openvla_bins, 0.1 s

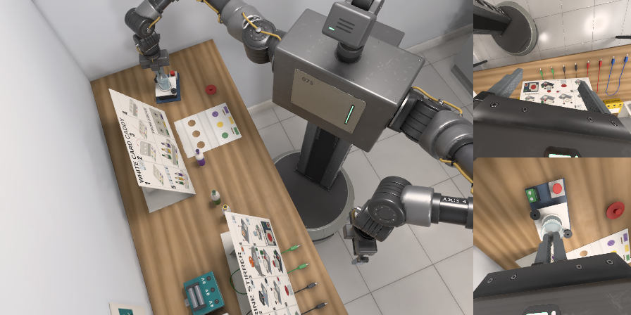R -318 -352 1505, 6 42 91, 99 -14 0, 7. L 325 227 989, 6 42 91, -2 91 -42, 110. Base. Camera 1338, -6 -42 -91

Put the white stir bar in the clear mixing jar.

129 132 136 128 129 130 0 128 128 128 128 128 128 255 128 128 128
